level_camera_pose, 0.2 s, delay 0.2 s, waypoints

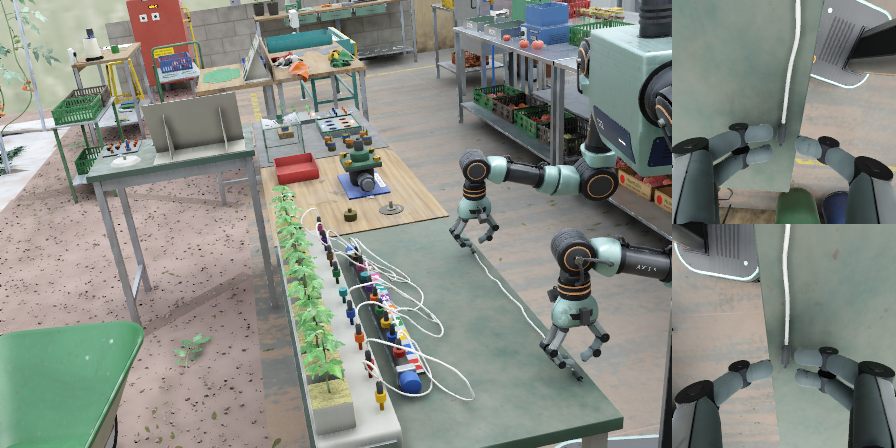R 284 813 1639, -2 100 9, -99 0 -16, 20, tips 0 -19 130, 12 18 131, -12 18 130. L 373 813 1075, 2 100 -9, 98 0 21, 21, tips 0 19 130, 12 -18 130, -12 -18 130. Base. Camera 843, -5 40 92, 99 12 0
R571703660498600509401500484020t500500500i500500500m500500500 L593703519502600491598500521021t500500500i500500500m500500500 B500500500

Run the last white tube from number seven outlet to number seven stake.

R571703660498600508401499485021t500499500m500501500 L593703519501600493598500521020m500499500
